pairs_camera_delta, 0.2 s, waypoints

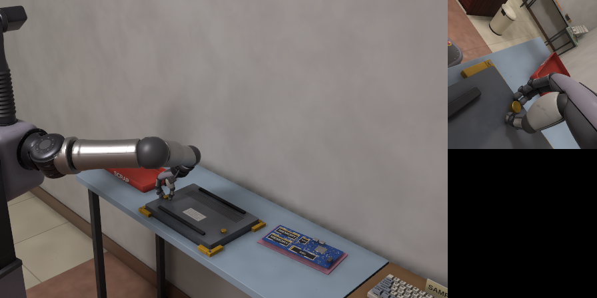R -197 159 1878, -2 90 43, -80 -28 54, 23, tips 13 21 104, 20 57 105, 6 57 106, -8 34 55. Base. Camera 991, 3 -90 -43

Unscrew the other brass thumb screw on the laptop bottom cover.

position x=+0 y=+0 z=+0 rotation rx=+0.1 ry=-1.8 rz=-0.8 grip=-9 thumb thumb_x=+0 thumb_y=+3 thumb_z=+0 index index_x=-1 index_y=-4 index_z=+0 middle middle_x=+0 middle_y=-6 middle_z=+0 ring ring_x=+0 ring_y=+0 ring_z=-1 | base forward=+0 left=+0 turn_left=+0.0
